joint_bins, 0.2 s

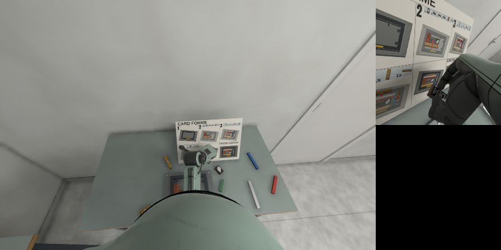R joints -7 -6 113 -27 -74 49, 549 -16 117, 14 3 -99, 76 -65 9, 7, tips 22 37 129, 24 71 131, 8 54 76, -13 51 67. Torso joints 843. Base. Head 10 50. Camera 106 13 939, 63 11 -77, 17 -99 0

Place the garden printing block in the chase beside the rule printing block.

131 123 134 148 133 95 0 128 128 128 128 128 128 128 128 128 128 128 128 128 128 128 128 128 128
